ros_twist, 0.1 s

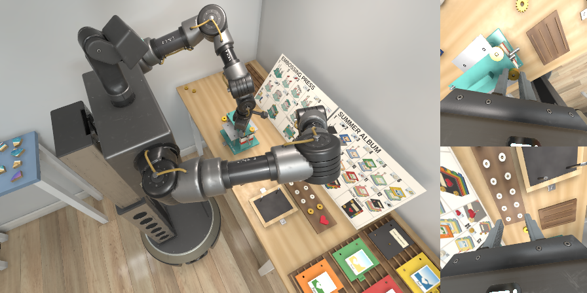R 571 -257 154, 0 0 -100, -99 12 1, 46. L 453 -17 154, 0 0 -100, -76 -65 1, 22. Base. Camera 97 -557 1027, 22 50 -84, 89 -45 -4

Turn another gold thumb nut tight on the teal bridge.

right_twist: {linear: {x: 0.000, y: 0.000, z: 0.000}, angular: {x: 0.00, y: 0.00, z: 0.00}}
right_gripper: {position: 0.046}
left_twist: {linear: {x: 0.000, y: -0.001, z: 0.000}, angular: {x: 0.06, y: -0.02, z: -2.19}}
left_gripper: {position: 0.014}
cmd_vel: {linear: {x: 0.000, y: 0.000}, angular: {z: 0.00}}
